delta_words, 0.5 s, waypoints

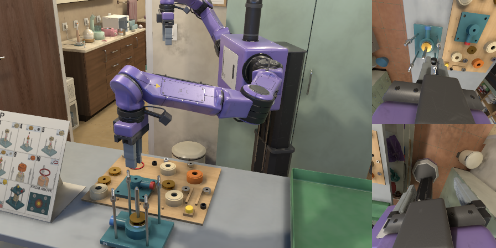R -79 277 1537, 0 100 0, -18 0 98, 94. L -127 455 768, 0 100 1, 35 -1 94, 18. Base. Camera 676, 1 41 91, 100 -3 0

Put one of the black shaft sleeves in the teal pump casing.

R right 0 L right 12 down 15 near 37 tipaway 0 close 6 B500500500
